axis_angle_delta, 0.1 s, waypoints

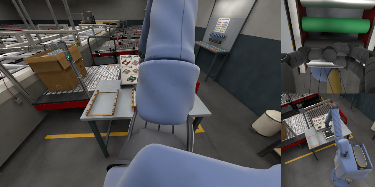R 247 -777 120, -1 0 -100, -96 -30 1, 17, tips 0 -20 157, 15 20 159, -15 19 159. Base. Head -74 37. Camera 79 -92 652, 22 -77 -60, -96 -28 0

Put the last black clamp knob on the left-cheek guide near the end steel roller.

position: 5.1 5.5 0.0; rotation: 0.03 0.00 1.00 26.2; gripper: 0.3; thumb: 0.0 1.4 -0.7; index: 0.0 -1.5 -0.8; middle: 0.0 -1.3 -0.7
base: 0.0 0.0 0.0
head: 0.8 0.1
